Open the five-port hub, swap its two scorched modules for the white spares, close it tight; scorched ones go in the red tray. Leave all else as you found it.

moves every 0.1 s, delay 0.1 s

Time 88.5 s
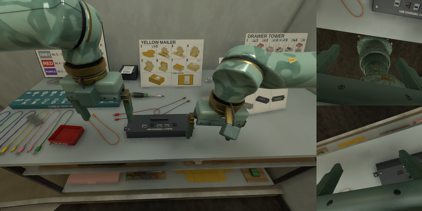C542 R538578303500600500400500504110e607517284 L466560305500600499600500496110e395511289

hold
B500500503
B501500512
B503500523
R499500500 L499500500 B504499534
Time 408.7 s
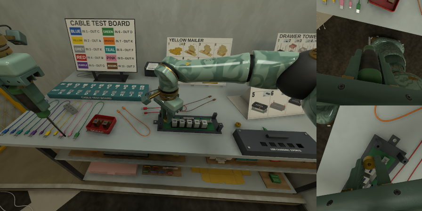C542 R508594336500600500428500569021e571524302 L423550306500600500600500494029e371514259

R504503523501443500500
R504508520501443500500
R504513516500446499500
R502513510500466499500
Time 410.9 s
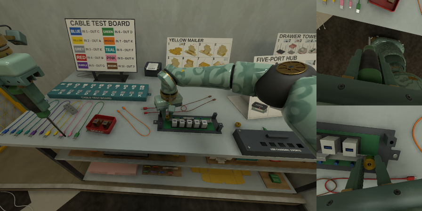C542 R509605347499600500403499477021e564531303 L423550306500600500600500494029e371514259

R500500499500553500500
R500500499500554501500
R500500499500554501500e503508501
R500500499500554500500
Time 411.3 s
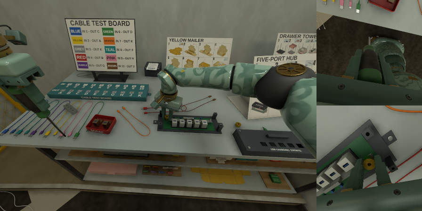C542 R509605347499600500416499554021e564532303 L423550306500600500600500494029e371514259

R500500499500555500500
R500500499500555501500
R500500499500555501500
R500500499500555500500
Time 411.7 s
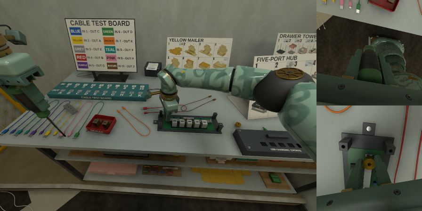C542 R509605347499600500483500599021e565534303 L423550306500600500600500494029e371514259

R500500499500555500500
R500500498500554500500
R500500498500554500500
R500500498500554500500
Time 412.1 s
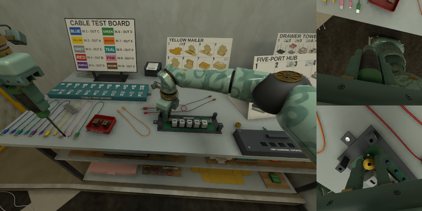C542 R509605347499600500563501578021e565536303 L423550306500600500600500494029e371514259

R500500498500554500500
R500500498500555500500
R500500498500554500500
R500500498500555500500
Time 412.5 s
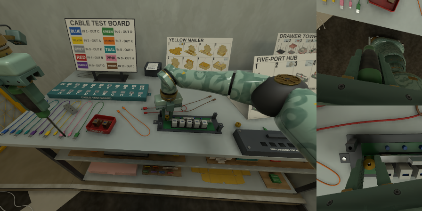C542 R510605347499600500600501506021e566538303 L423550306500600500600500494029e371514259

R499500498500555500500
R499500498500554500500
R499500498500554500500
R499500498500554500500e502512499
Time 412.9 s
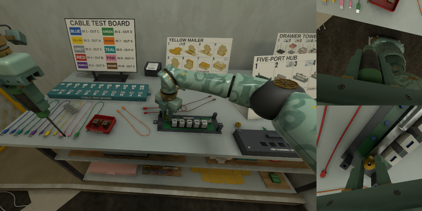C542 R510605347499600500571500430021e566541303 L423550306500600500600500494029e371514259

R499500498500554500500
R499500498500555501500
R498500498500555501500
R498500498500554500500
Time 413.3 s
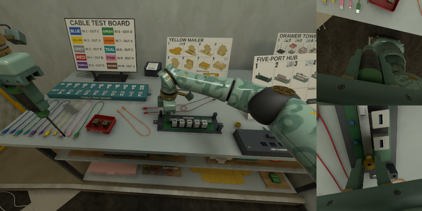C542 R510605347499600500495500400021e567545303 L423550306500600500600500494029e371514259

R498500498500554500500
R498500498500553501500
R498500499500544501500
R498500499500534500500e497515497
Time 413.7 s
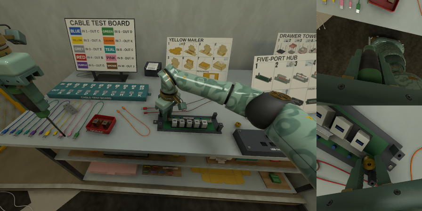C542 R510605347499600500424499435021e567549302 L423550306500600500600500494029e371514259

R497500499500530500500e492534492
R498500499500524501500e489537491
R498500499500513501500
hold
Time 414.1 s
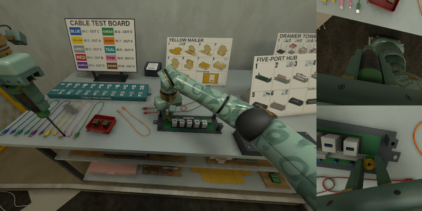C542 R510606347500600500405500470021e564560300 L423550306500600500600500494029e371514259

hold
hold
R498500499500499501510
R498500499500499501506
hold
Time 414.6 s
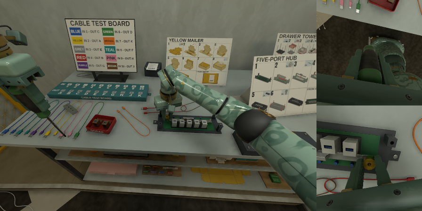C542 R510606347500600500404500471026e563561300 L423550306500600500600500494029e370514259

hold
R500496499
R500490499
R500488500500489500504
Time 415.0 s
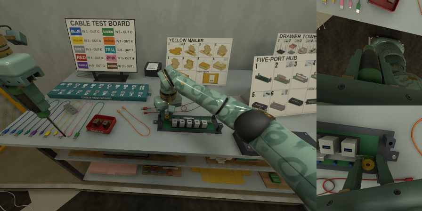C542 R509606347499600500405499470027e563561300 L423550306500600500600500494029e371514259

R501492500500468500500
R501496499500452500500e507483504
R500499499500446500500e507480504
R500499500500446500500
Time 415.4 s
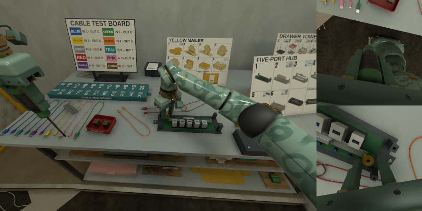C542 R509602347499600500426499433031e565555301 L423550306500600500600500494029e371514259

R500499500500446500500
R501499500500446500500
R501499499500445500500
R500499499500445500500
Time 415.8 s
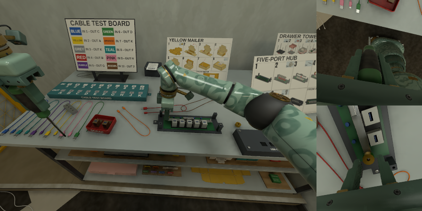C542 R509602347499600500500500400031e567549302 L423550306500600500600500494029e371514259

R500500500500446500500
R500499500500446500500
R500499499500445500500
R500499500500446500500
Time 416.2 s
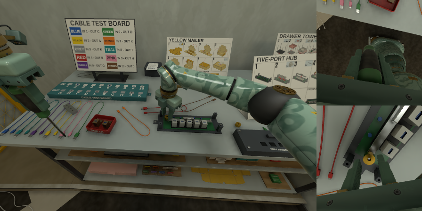C542 R509602347499600500575500434031e567544303 L423550306500600500600500494029e371514259

R501500500500446500500
R501499499500446500500
R500499499500446500500
R500499500500446501500
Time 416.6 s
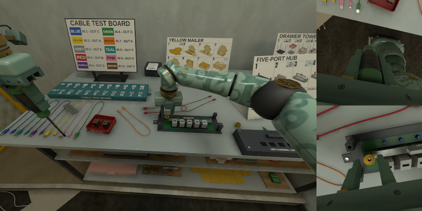C542 R509602347500600500599500511031e567540303 L423550306500600500600500494029e371514259

R500500500500446500500e500497500
R501499500500446500500
R500499499500446500500
R500499499500446500500
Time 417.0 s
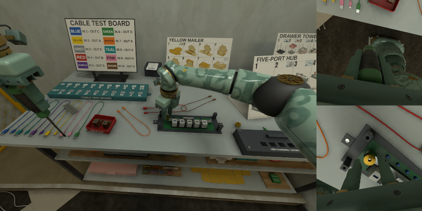C542 R509602347499600500558501581031e567538303 L423550306500600500600500494029e371514259

R500499499500445500500
R500499500500445500500
R500500500500446500500
R500500500500446500500
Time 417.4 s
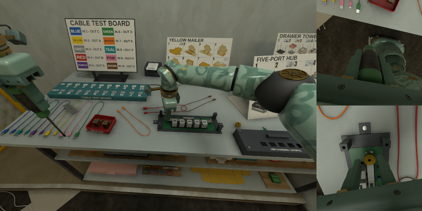C542 R509602347499600500479500598031e566535303 L423550306500600500600500494029e371514259

R500499499500446500500
R501499499500446500500
R501499500500446500500
R500499500500445500500
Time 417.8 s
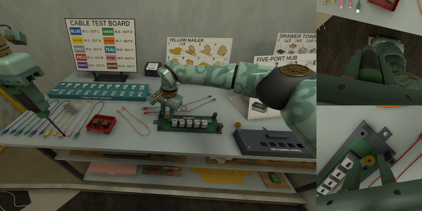C542 R509602347499600500414499550031e566532303 L423550306500600500600500494029e371514259

R500499500500446500500
R500502499500456500500
R500508499500478500500
R500510499
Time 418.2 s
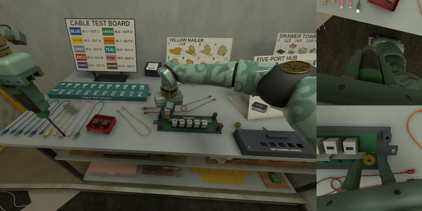C542 R509602347499600500403499475031e565531303 L423550306500600500600500494029e371514259

R500507499
R500504499500500500469
hold
hold
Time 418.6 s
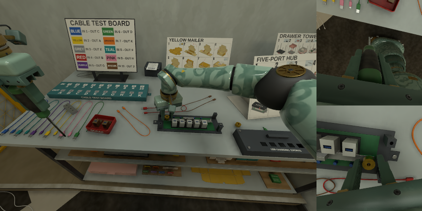C542 R510606347499600500405499470021e565533303 L423550306500600500600500494029e371514259

hold
R500500500500511500500
R500500500500533500500e502506500
R500500500500549500500
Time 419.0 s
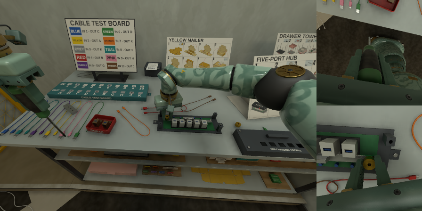C542 R509606347499600500401499483021e565533303 L423550306500600500600500494029e371514259

R500500500500554500500
R500500500500554500500
R500500499500555500500
R500500499500555500500
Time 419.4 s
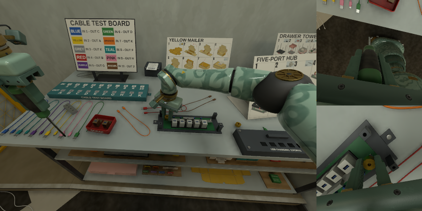C542 R509606347499600500421499561021e565535303 L423550306500600500600500494029e371514259

R500500499500554500500
R501500499500555500500
R501500499500555500500
R501500499500554500500
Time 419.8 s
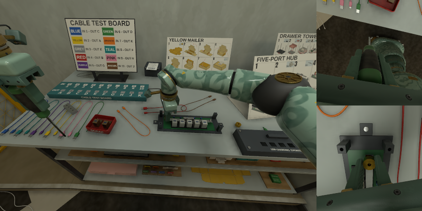C542 R509606347499600500493500600021e566537303 L423550306500600500600500494029e371514259

R501500499500554500500e502510499
R501500498500554500500
R501500498500554500500
R501500498500554500500
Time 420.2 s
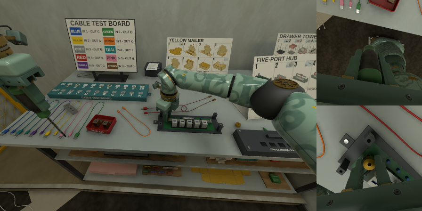C542 R510606347499600500569501573021e566541303 L423551306500600500600500494029e371514259

R500500498500555500500
R500500498500554500500
R500500498500554500500
R500500498500554500500
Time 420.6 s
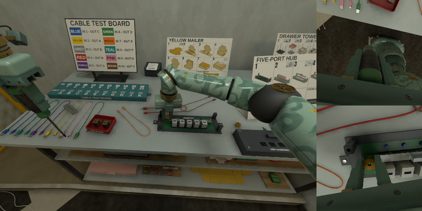C542 R510606347499600500600501498021e566543303 L423550306500600500600500494029e371514259

R500500498500555501500
R500500498500555501500
R500500498500554500500
R500500498500554500500e500513499
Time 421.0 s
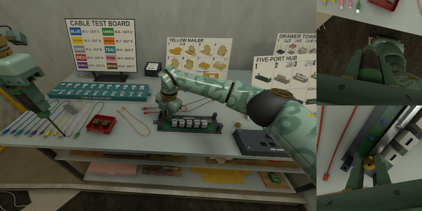C542 R510606347499600500565500424021e567547302 L423550306500600500600500494029e371514259

R499500498500554501500
R499500498500555501500
R499500498500554500500
R499500499500554500500
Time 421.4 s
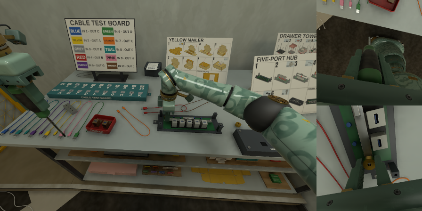C542 R510606347499600500487500401021e567551302 L423550306500600500600500494029e371514259

R499500499500554501500
R499500499500551501500
R499500499500543500500
R499500499500538500500e495513497
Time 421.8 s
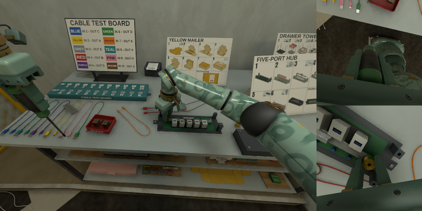C542 R510606347499600500420499440021e566555301 L423550306500600500600500494029e371514259

R499500499500529500500e493520494
R499500499500514500500
hold
R499500499500500501500
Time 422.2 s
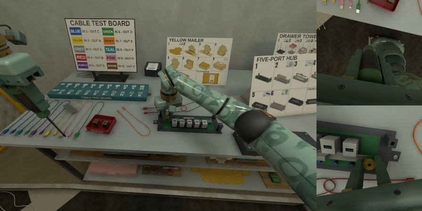C542 R510606347500600500405499470021e564561300 L423550306500600500600500494029e371514259

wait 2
R500500499500500500510
R500500499500500500506
hold
R500499500
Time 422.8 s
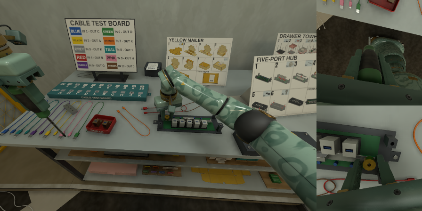C542 R510606347500600500404500471027e564561300 L423550306500600500600500494029e371514259

R500491500
R500474500
R510466499500491500500
R531473497500474500503
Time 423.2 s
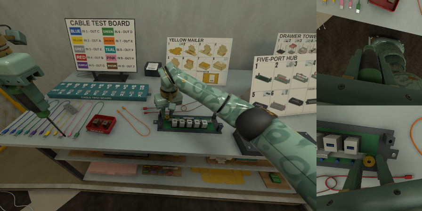C542 R510601347499600500404499470027e564558300 L423550306500600500600500494029e371514259

R548484496500462500504e548481496
R555491496500458500500
R556496495499457500500
R556498495499457500500
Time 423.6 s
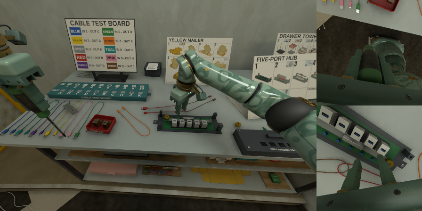C542 R528593346499600501431500428031e582550299 L423550306500600500600500494029e370514259

R556499495499457500503
R556500495499457499500
R556500495500457499500
R555500495500457500500
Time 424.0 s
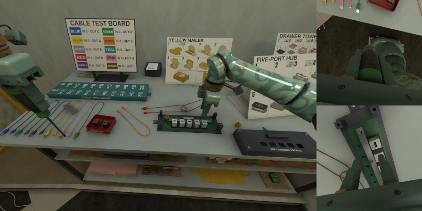C542 R553592344499600500490500400034e602545291 L423550306500600500600500494029e371514259

R555500495500457500500
R555502496500458499500
R555505496500458499500
R553510495500457500500
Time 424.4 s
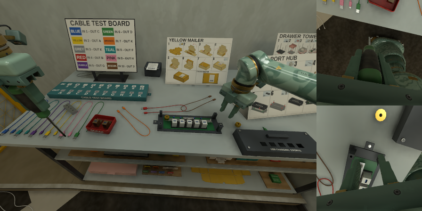C542 R577593342499600500553501415034e615540281 L423550306500600500600500494029e371514259

R541517496500465500500
R520522498500482499500
R504520499
R499510500
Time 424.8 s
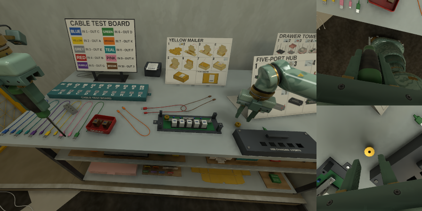C542 R594600341499600500586501450034e621541274 L423550306500600500600500494029e370514259

R499502500500500500500
hold
hold
R501511500
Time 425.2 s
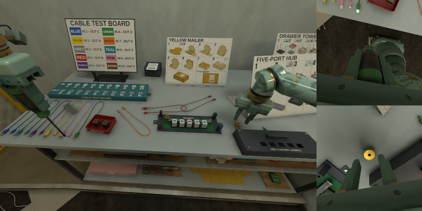C542 R594603341500600500587500450034e621542274 L423550306500600500600500494029e371514259

R502521501
R502519501
R501512500
R500506499
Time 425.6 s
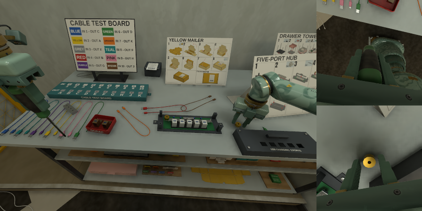C542 R595610342500600500587500450034e620545274 L423550306500600500600500494029e370514259

hold
hold
R500499500500500500466
hold
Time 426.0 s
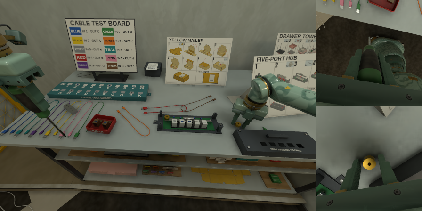C542 R595611342500600500587500450032e620546274 L423550306500600500600500494029e371514259

hold
R500500499
R500499499
R500494499
R500489500
R500491500
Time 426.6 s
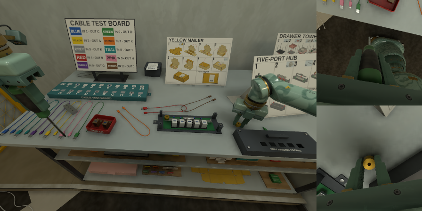C542 R595610341500600500587500450021e620546274 L423550306500600500600500494029e371514259

hold
hold
hold
R500487499
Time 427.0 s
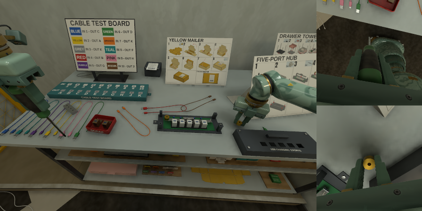C542 R595608342500600500587500450021e621545274 L423550306500600500600500494029e371514259

R500475499
R500470500
R499472500500497500500
R495478500500479500500
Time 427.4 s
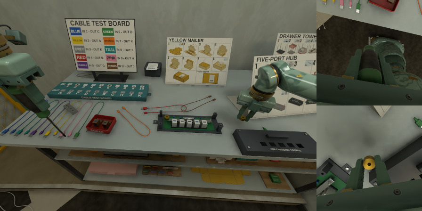C542 R595598342500600500587500451021e621541274 L423550306500600500600500494029e371514259

R490485501499459500500
R486490501499451500500
R484493501500450500500
R482495501500449500500
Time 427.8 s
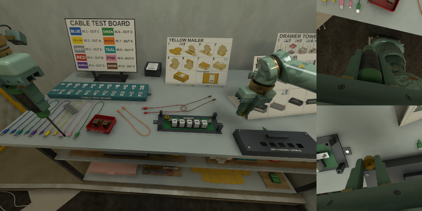C542 R590592342500600500600500509021e620536276 L423550306500600500600500494029e371514259

R481497501500449500500
R482498502500450501500
R482499501499450501500
R483499501500450500500
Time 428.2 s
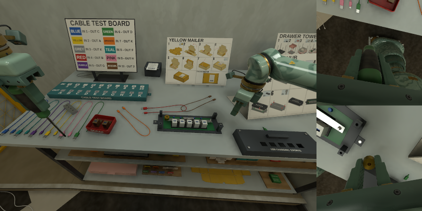C542 R582591343500600500564500577021e617533279 L423550306500600500600500494029e371514259

R482499501500449500500
R482500501500449500500
R481500502500449501500
R482500501499450500500
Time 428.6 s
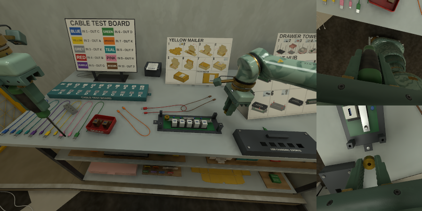C542 R574591343500600500491500600021e613530282 L423550306500600500600500494029e371514259

R482501501500449500500
R482502501500450500500
R483504501500450500500
R485508501500449500500
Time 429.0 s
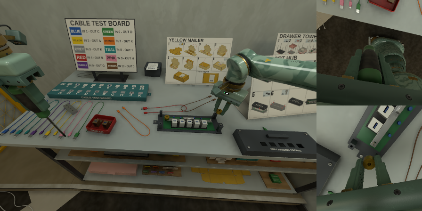C542 R565592344500600500424500565021e609528286 L423550306500600500600500494029e371514259

R488511501500453500500
R494517500499472500500
R498521499500490500500
R500514499
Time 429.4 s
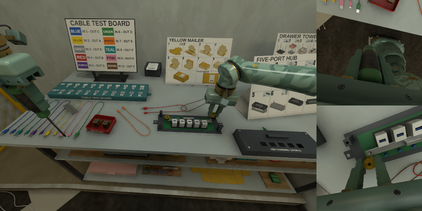C542 R561599345500600500401500515021e605529289 L423550306500600500600500494029e371514259

hold
R500499500
hold
R500500500
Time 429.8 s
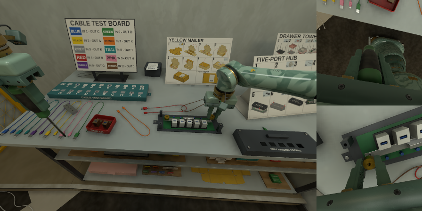C542 R561601345500600501401500515021e605531289 L423550306500600500600500494029e371514259

R500502500500500501500
R500503500
R501505500500500501500
R500506499
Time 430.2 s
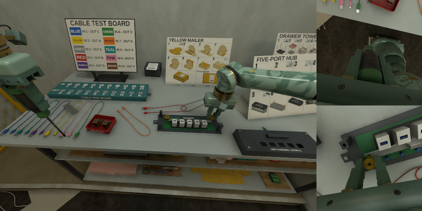C542 R561603345499600500401499515021e605532289 L423550306500600500600500494029e371514259

R500507499
R500506500
R500504500
hold
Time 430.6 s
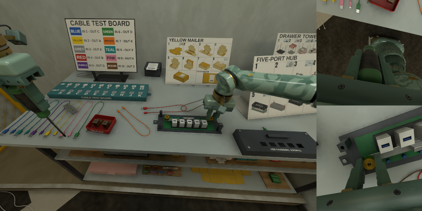C542 R561605345499600500401499515021e605534289 L423550306500600500600500494029e371514259

hold
hold
R500501500500523500500
R500500500500547500500
R500500500500555500500
